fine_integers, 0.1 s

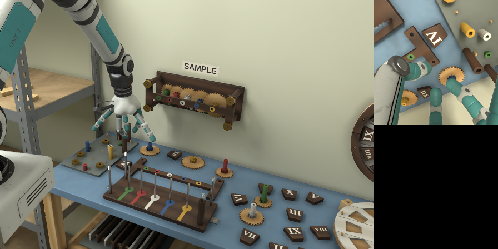R 608 -141 146, 12 -6 -99, 98 -18 13, 30, tips 0 -23 146, 113 -37 129, 13 19 147, -13 18 146, -113 -37 129. Base. Camera -422 -462 688, 90 10 -43, 14 -99 6
60814,-14070,14585,23181,19332,842,2960,0,-2268,14649,11253,-3656,12906,1350,1864,14662,-1331,1840,14643,-11254,-3656,12905,0,0,0

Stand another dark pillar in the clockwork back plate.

64539,-10485,14181,23492,18972,1064,2985,0,-2251,14643,11228,-3654,12968,1405,1841,14667,-1338,1850,14640,-11227,-3653,12969,-2,22,0
